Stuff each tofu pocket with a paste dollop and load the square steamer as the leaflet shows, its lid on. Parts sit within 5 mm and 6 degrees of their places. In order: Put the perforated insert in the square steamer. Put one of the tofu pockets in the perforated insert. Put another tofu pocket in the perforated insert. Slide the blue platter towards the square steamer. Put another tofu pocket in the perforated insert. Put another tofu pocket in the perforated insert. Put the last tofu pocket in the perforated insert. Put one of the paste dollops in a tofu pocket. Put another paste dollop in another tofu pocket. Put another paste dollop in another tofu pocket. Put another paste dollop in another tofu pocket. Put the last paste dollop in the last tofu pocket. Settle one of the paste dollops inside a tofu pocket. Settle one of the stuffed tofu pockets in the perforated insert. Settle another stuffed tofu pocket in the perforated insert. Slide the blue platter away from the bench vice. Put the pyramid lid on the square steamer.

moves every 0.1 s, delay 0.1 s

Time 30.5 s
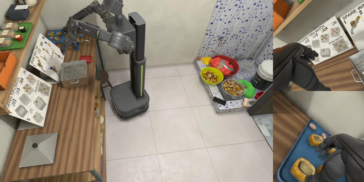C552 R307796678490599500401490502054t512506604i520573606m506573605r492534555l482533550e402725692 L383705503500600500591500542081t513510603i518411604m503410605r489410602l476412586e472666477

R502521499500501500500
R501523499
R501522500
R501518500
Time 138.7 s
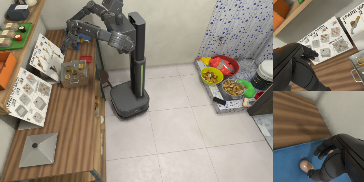C552 R313802687500600500433500574031t513518605i520561605m506561606r492534556l482533550e394722687 L383705503500600500591500542081t513510603i518411604m503410605r489410602l476412586e472665477

R501499499
R501499497
hold
hold
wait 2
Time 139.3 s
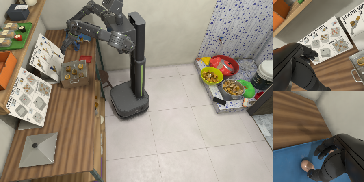C552 R313802687500600500433500574031t513518605i520561605m506561606r492534556l482533550e394722687 L383705503500600500591500542081t513510603i518411604m503410605r489410602l476412586e472665477

R502506499499497500500
R501513500499494501500
R501518500500494501500
R501517500500496501500
R502512499500498500500
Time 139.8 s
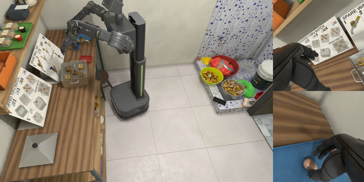C552 R313805687500600500429500571031t513518605i520561605m506561606r492534556l482533550e393723686 L383705503500600500591500542081t513510603i518411604m503410605r489410602l476412586e472665477

hold
hold
Rt500505500i500497500m500497500
Rt500507500i500495500m500494500
